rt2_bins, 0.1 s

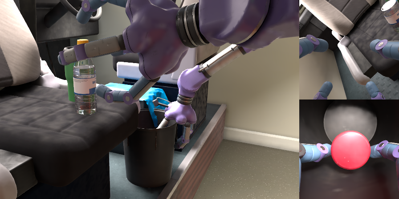R 572 -245 176, 21 1 -98, -68 -72 -15, 61, tips 0 -53 179, 54 6 178, 0 28 173, -29 0 174. L 587 388 630, 93 -23 -29, -25 -97 -2, 109, tips 0 65 179, 65 0 179, 0 -64 179, -65 0 179. Camera 340 872 713, 27 -91 -30, -96 -29 1

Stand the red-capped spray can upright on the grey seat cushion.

0 128 128 128 128 128 128 194 128 128 128 128 128 128 127 127 128 128 128 128 128 128 128 128 128 128 112 128 128 128 128 128 128 128 128 128 128 128 128
